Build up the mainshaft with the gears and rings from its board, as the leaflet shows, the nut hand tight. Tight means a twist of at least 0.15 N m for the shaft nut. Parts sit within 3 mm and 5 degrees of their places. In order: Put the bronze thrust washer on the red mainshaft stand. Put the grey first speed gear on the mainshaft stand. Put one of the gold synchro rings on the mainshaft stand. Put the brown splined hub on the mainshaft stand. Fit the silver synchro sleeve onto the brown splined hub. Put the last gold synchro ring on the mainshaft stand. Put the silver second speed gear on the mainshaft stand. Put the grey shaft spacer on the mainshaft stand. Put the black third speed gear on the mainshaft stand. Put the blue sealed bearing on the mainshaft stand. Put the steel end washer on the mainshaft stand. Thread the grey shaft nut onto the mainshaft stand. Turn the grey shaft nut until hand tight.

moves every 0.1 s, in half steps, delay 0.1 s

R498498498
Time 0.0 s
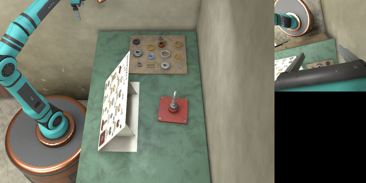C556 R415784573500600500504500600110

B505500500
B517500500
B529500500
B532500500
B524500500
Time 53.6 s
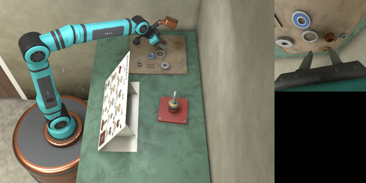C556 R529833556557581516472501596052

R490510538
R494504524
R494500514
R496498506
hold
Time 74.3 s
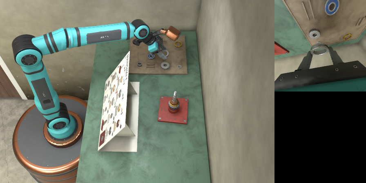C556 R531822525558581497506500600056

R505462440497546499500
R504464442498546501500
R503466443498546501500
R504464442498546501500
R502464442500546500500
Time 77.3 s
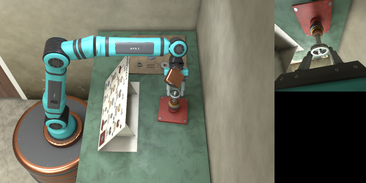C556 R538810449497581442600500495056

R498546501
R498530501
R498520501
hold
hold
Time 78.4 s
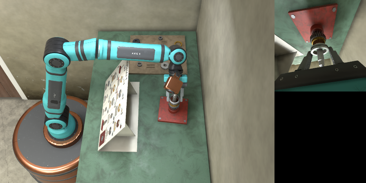C556 R538822449497581442600500495056

R498508501
R498510501
R498510501
R497510499
R497510499
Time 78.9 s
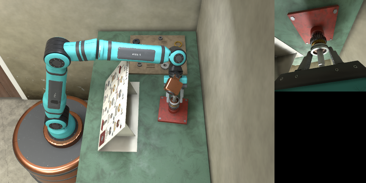C556 R538825449497581442600500495056

R497508499
R498508501
R498506501
hold
hold
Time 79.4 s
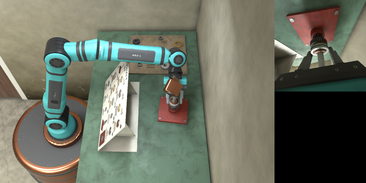C556 R538827449497581442600500495056

R498498501
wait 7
R498498501500500500514
hold
hold
hold
hold
R498492505
R499484513
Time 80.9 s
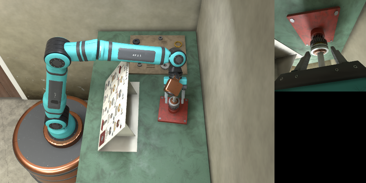C556 R538827449497581442600500495070

R499470532
R500456551
R504454571500494500500
R508462589500484500500
R510476596500474500500
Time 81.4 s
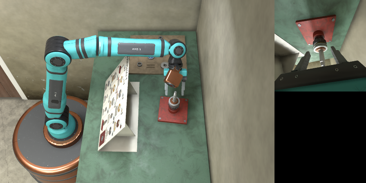C556 R538820459498581442600500497070

R511492595500464500500
R511502586500458500500
R512506579500456500500
R512506573500454498500
R513506569500454498500
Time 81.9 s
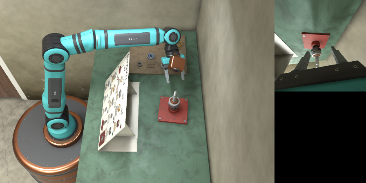C556 R541819479514581443597501525070

R510506566502454498500
R511506563502454498497
R511506562500454498500
R509504561500454498500
R509504560501456498500
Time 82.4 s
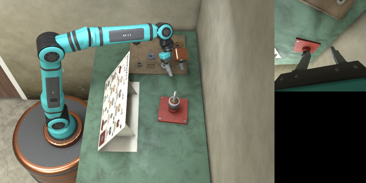C556 R544821494534580451582501557067

R508506559501456498500
R509506558501454498500
R509506560501454498497
R507506560501454498500
R508506559501454498500
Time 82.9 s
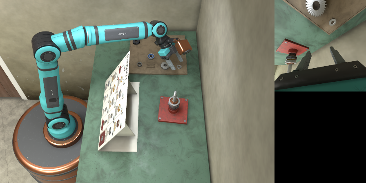C556 R547823507548580465558501581064

R507506559501454498500
R506508559501456499500
R506508561501456499500
R506508563502454499500
R506508562502454499500
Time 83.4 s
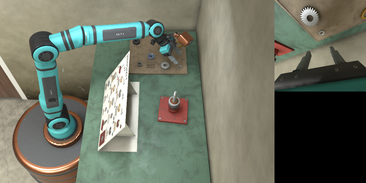C556 R548825521558580483527501596064

R505510563502454499500
R506512565502456499500
R505512568502454499500
R506514573502454499500
R506516575502454499500
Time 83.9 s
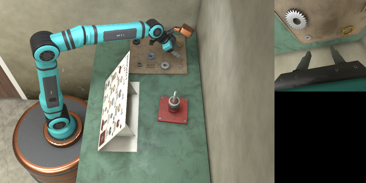C556 R550828536560580504493501600064

R506518583502454500500
R503522590502456500500
R505522590502462500500
R505524586502474500500
R505520570502486500500
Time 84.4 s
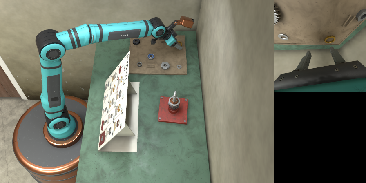C556 R551833555556580522462501592064

R503516556
R502510536
R499504524
R499500512
hold
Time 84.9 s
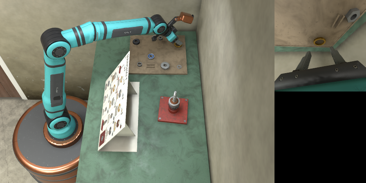C556 R552836565555580525458500591064

hold
hold
R504506500
R510516503
R513528505
R512536505
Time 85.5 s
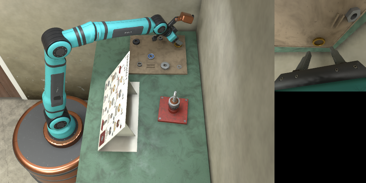C556 R553838566555580525458500591064

R508534503
R502528500
R500518500
R498512498
hold
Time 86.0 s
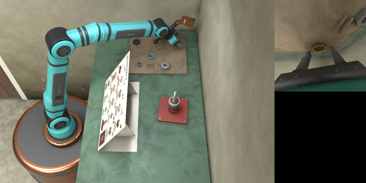C556 R555845567555580525458500591064

hold
hold
R498496500500500500460
R498496500500500500460
R498498500500500500460
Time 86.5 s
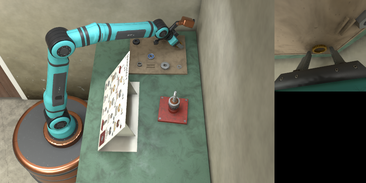C556 R555846567555580525458500591051

R498498498500500498490
R498496498500500498490
R498496498500500500490
R498492498
R498484498
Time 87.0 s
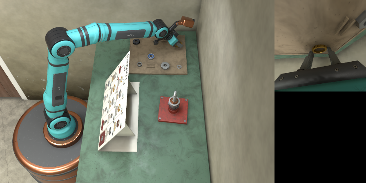C556 R555846567555579525458500591047

R498472498
R498462498
R498456498
R498460498
R498468500
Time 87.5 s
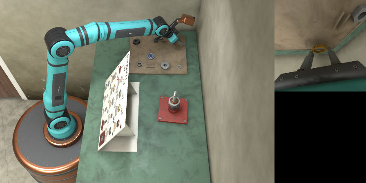C556 R555841567555580525458500591047

R498480500
hold
hold
hold
R498490486502502500500
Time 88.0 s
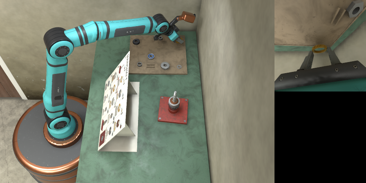C556 R555837567555580525458500591047

R495480471502508500500
R492464445500518500500
R489450425500528498500
R490444411500536498500
R490442406500540500500
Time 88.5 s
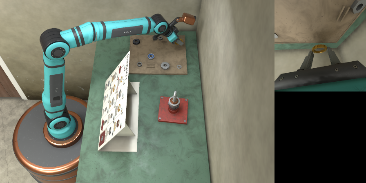C556 R554831558558579519469499595047

R490444406498544500500
R489448411498546500500
R488450415498546500500
R488452416498546500500
R489456420498546501500
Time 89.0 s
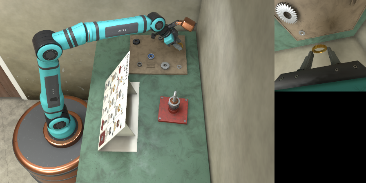C556 R552820538561579500501499600047

R490456420497546499500
R489458421497546499500
R488460422500546500500
R487460425500546500500
R486462425500546500500
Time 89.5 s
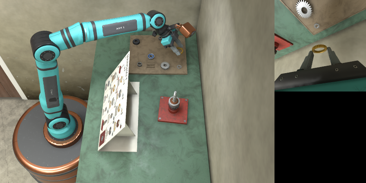C556 R550811521557579479535499594047

R487464424497546500500
R487464422497546500500
R486464422499546502500
R484466421499546502500
R484464418499546502500
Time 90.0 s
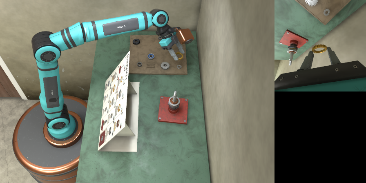C556 R547804505546579461565499576047

R482466417499546502500
R482466415500546500500
R481470409498546499500
R482470402498546501500
R479474395498546501500
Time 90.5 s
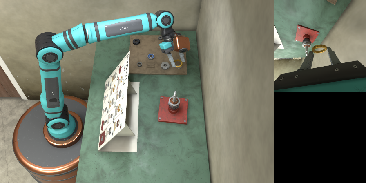C556 R544797486531579448587499549047

R478476385500544502500
R477482375500540500500
R479486375498526500500
R482494385498514500500
R485512407
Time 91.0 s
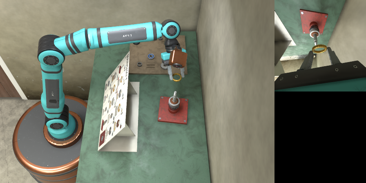C556 R540794461515580441597500524047

R490532431
R494550460
R496558482
R497562494
R498564498
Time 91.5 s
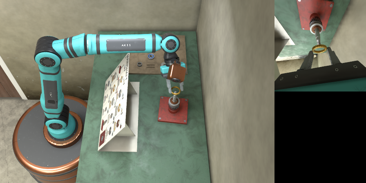C556 R538803449514579441597500522047

R498568500
R496570500
R498560500
R498546500
R498530500
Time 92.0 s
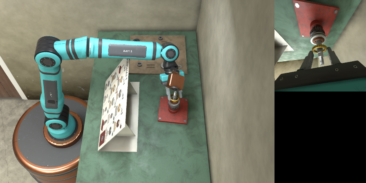C556 R538817449514579441597500522047

R498518500
hold
R498502500
hold
hold
hold
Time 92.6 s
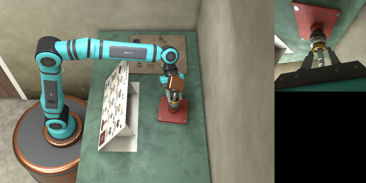C556 R538821449514579441597500522047

R498498500
R498502500
R498504502
R498506502
R498504500
R498504500
R498504500
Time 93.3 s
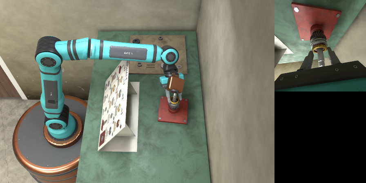C556 R538822449514579441597500522047

R498504500
R498504500
hold
hold
R498498500
hold
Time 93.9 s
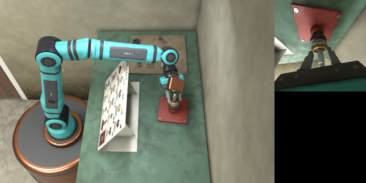C556 R538823449514579441597500522047

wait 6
R498498500500500500514
hold
hold
hold
R498494502
R495488511
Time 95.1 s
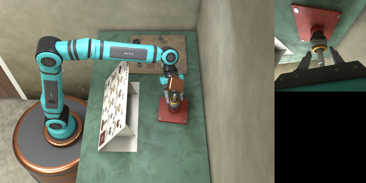C556 R538823449514579441597500522061

R492478523
R488462541
R486452560500496500500
R486456580500486500500
R487472592500474500500
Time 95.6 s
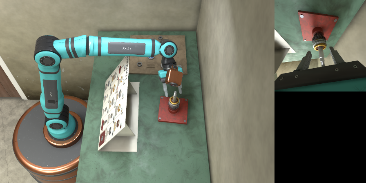C556 R537817457515579441597500524061

R489488593500462500500
R493500586502456500500
R496506578502454500500
R497506572502454500503
R496508568500454498500
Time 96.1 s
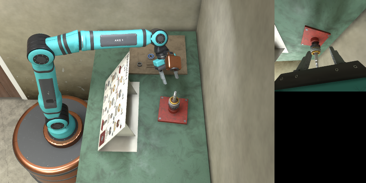C556 R535816477531579447586501551062

R496508567500454498500
R494508565501452498500
R494508564503452499500
R496510564503452499500
R495510564503454499503
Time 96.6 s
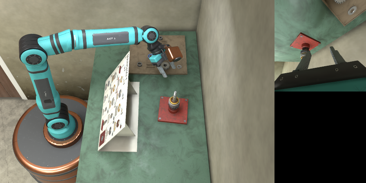C556 R534818492547579461563500578064

R495512564500454500500
R492512565501454498500
R491514567501452499500
R490516571501452499500
R490524576502452499500
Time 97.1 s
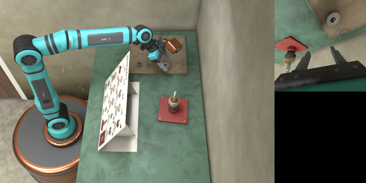C556 R533821506558579480532501595067

R489530577502456499500
R487540574502462499500
R486548564502470499500
R487548543502480499500
R489542522
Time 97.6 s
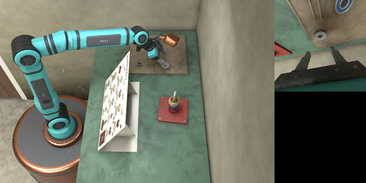C556 R531829522561579497504501600067

R493528505
R495518498
hold
hold
hold
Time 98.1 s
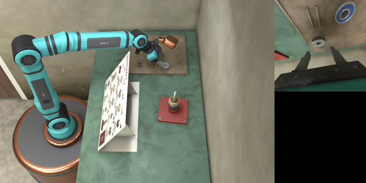C556 R530835524562579499501500600067

R504506499
R510516499
R515530499
R515536499
R508536499
R504528499
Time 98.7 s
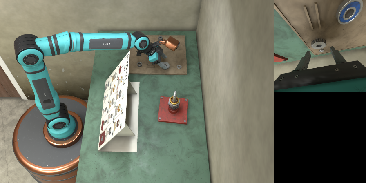C556 R532839524562579499501500600067

R499518498
R499512498
hold
hold
hold
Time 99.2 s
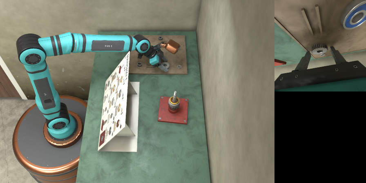C556 R533844523562579499501500600067

hold
R497498499500500500460
R497498499500500500460
R497498499500500500460
R497498499500500500490
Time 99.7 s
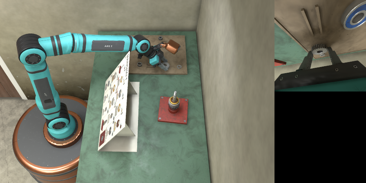C556 R533844523562579499501500600051

R497496499500500500490
R497496499500500500490
R497488499
R497478499
R497466499
R497458499
R498456501
R497462499
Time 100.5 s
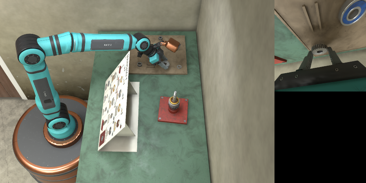C556 R533840523561579499501500600051

R497474499
hold
hold
hold
R500486489500504500500
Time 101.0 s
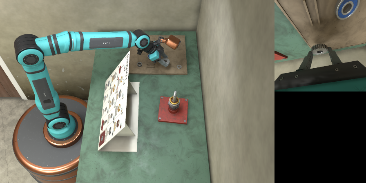C556 R533835524561579499501500600051

R501474478500508500500
R502454459500516500500
R503438441500526500500
R504426429500534500500
R505424423500540500500
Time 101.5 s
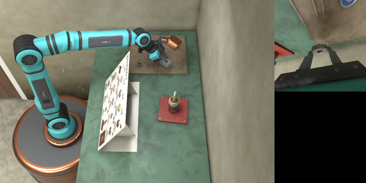C556 R534828516561579493512500599051

R506428425499542498500
R504432425497544499500
R503438427497546499500
R503440429498546501500
R502442431500546500500
